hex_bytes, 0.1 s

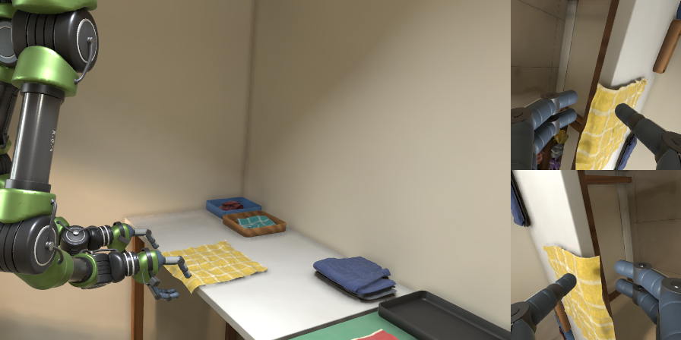R -170 561 1156, 67 59 45, -55 80 -24, 42, tips 0 -30 145, 12 29 146, -12 29 146. L -295 561 1346, 68 59 45, 41 -80 43, 42, tips 0 30 146, 12 -28 147, -12 -29 147. Base. Camera 1376, 1 20 98, 100 -6 0

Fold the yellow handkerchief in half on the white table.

80180E8198327FF7F9AA78008008008008008008008008008077F08157DA7F080AAB5800800800800800800800800800800800800
